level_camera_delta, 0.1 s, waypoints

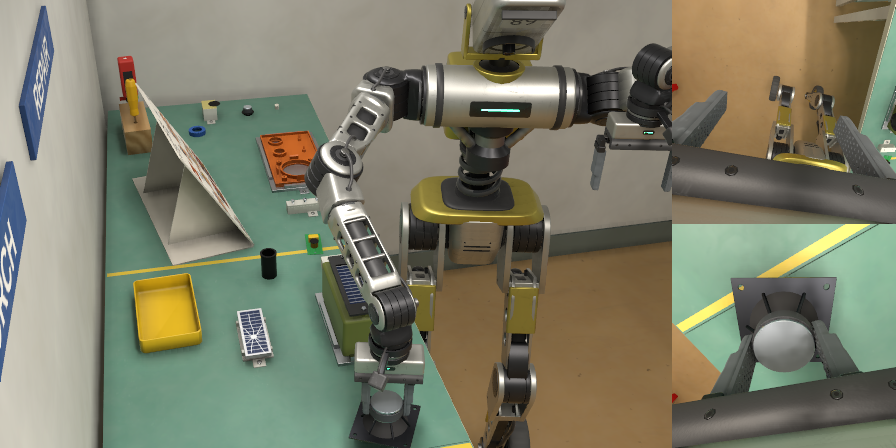R 93 1017 1005, 0 100 0, -100 0 4, 56. L 508 705 1222, 0 100 0, -100 0 3, 110. Base. Camera 1090, 0 54 84, 100 -1 0

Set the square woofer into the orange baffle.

R523482516500500500490 L500500500 B500500500
